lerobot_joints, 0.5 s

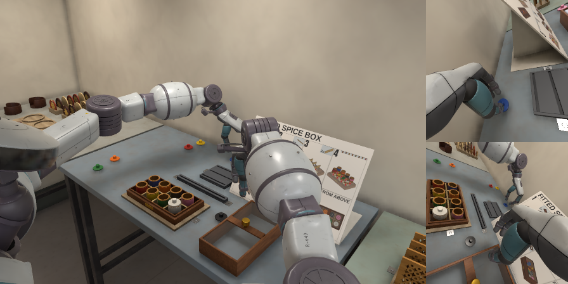R joints 129 26 -79 95 88 -64 6, 774 110 944, 0 0 -100, 45 89 1, 52, tips 21 22 154, 34 94 155, 9 94 155. L joints -46 137 77 43 128 -63 -51, 988 457 862, -1 -1 -100, -73 68 0, 24, tips 21 -36 153, 30 -80 154, 6 -80 154. Torso joints 253. Base. Camera 238 -608 1511, 47 77 -43, 86 -51 1
{"right_j1.pos": 128.7, "right_j2.pos": 26.5, "right_j3.pos": -78.9, "right_j4.pos": 94.9, "right_j5.pos": 88.3, "right_j6.pos": -64.4, "right_j7.pos": 6.0, "right_grip.pos": 44, "right_thumb_x.pos": 21.4, "right_thumb_y.pos": 21.9, "right_thumb_z.pos": 153.6, "right_index_x.pos": 33.7, "right_index_y.pos": 94.4, "right_index_z.pos": 154.7, "right_middle_x.pos": 9.2, "right_middle_y.pos": 94.2, "right_middle_z.pos": 154.7, "left_j1.pos": -45.9, "left_j2.pos": 137.1, "left_j3.pos": 77.1, "left_j4.pos": 42.9, "left_j5.pos": 127.7, "left_j6.pos": -62.5, "left_j7.pos": -50.8, "left_grip.pos": 20, "left_thumb_x.pos": 21.3, "left_thumb_y.pos": -35.8, "left_thumb_z.pos": 153.1, "left_index_x.pos": 30.2, "left_index_y.pos": -80.2, "left_index_z.pos": 154.3, "left_middle_x.pos": 6.0, "left_middle_y.pos": -80.0, "left_middle_z.pos": 154.3, "t1.pos": 253.1, "forward.pos": 0.0, "left.pos": 0.0, "turn_left.pos": 0.0}

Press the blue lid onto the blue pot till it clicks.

{"right_j1.pos": 128.6, "right_j2.pos": 26.5, "right_j3.pos": -78.9, "right_j4.pos": 94.9, "right_j5.pos": 88.3, "right_j6.pos": -64.3, "right_j7.pos": 5.9, "right_grip.pos": 44, "right_thumb_x.pos": 21.5, "right_thumb_y.pos": 22.0, "right_thumb_z.pos": 153.6, "right_index_x.pos": 33.7, "right_index_y.pos": 94.2, "right_index_z.pos": 154.7, "right_middle_x.pos": 9.2, "right_middle_y.pos": 93.9, "right_middle_z.pos": 154.7, "left_j1.pos": -46.6, "left_j2.pos": 136.7, "left_j3.pos": 76.7, "left_j4.pos": 44.0, "left_j5.pos": 127.2, "left_j6.pos": -60.6, "left_j7.pos": -50.5, "left_grip.pos": 20, "left_thumb_x.pos": 21.3, "left_thumb_y.pos": -36.4, "left_thumb_z.pos": 153.1, "left_index_x.pos": 30.3, "left_index_y.pos": -80.2, "left_index_z.pos": 154.3, "left_middle_x.pos": 6.1, "left_middle_y.pos": -79.9, "left_middle_z.pos": 154.4, "t1.pos": 253.2, "forward.pos": -0.2, "left.pos": 0.0, "turn_left.pos": 0.0}
